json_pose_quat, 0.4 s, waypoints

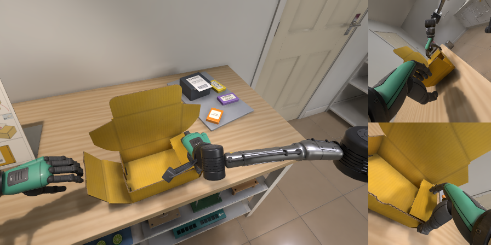R 507 -97 83, 17 -18 -97, 98 2 17, 96, tips 16 -10 122, 23 106 124, 6 106 125, -9 40 66, -21 39 59. L 515 265 112, 17 -49 -85, 5 87 -49, 46, tips 15 -17 124, 21 -78 125, 4 -78 125, -13 -79 122, -28 -80 109. Base. Camera 183 72 614, 64 -27 -72, -35 -94 3
{"right": {"position": [0.507, -0.097, 0.083], "rotation": [0.126, 0.700, 0.703, -0.002], "gripper": 0.096, "thumb": [0.016, -0.010, 0.122], "index": [0.023, 0.106, 0.124], "middle": [0.006, 0.106, 0.125], "ring": [-0.009, 0.040, 0.066], "little": [-0.021, 0.039, 0.059]}, "left": {"position": [0.515, 0.265, 0.112], "rotation": [0.091, 0.002, 0.963, -0.255], "gripper": 0.046, "thumb": [0.015, -0.017, 0.124], "index": [0.021, -0.078, 0.125], "middle": [0.004, -0.078, 0.125], "ring": [-0.013, -0.079, 0.122], "little": [-0.028, -0.080, 0.109]}, "base": [0.000, 0.000, 0.000]}

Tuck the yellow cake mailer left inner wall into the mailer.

{"right": {"position": [0.505, -0.100, 0.068], "rotation": [0.104, 0.701, 0.705, -0.021], "gripper": 0.086, "thumb": [0.016, -0.008, 0.122], "index": [0.024, 0.106, 0.124], "middle": [0.008, 0.093, 0.128], "ring": [-0.010, 0.040, 0.065]}, "left": {"position": [0.520, 0.225, 0.107], "rotation": [0.091, 0.001, 0.960, -0.263], "gripper": 0.047, "thumb": [0.015, -0.016, 0.124], "little": [-0.027, -0.081, 0.109]}}
